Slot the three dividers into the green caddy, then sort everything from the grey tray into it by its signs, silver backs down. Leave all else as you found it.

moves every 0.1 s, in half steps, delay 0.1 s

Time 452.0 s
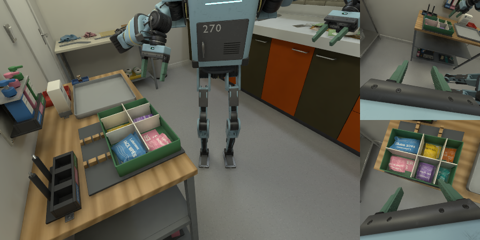C536 R463583436474589462417500555090e422559505 L634564447426557464456499590059e696516538

hold
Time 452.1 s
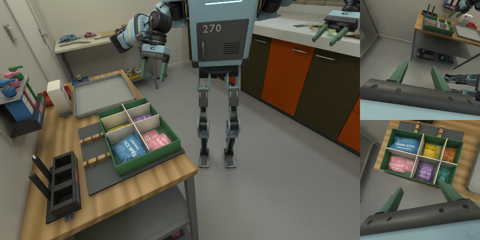C536 R463583436474589462417500555090e422559505 L634564447426557464456499590059e696516538

done
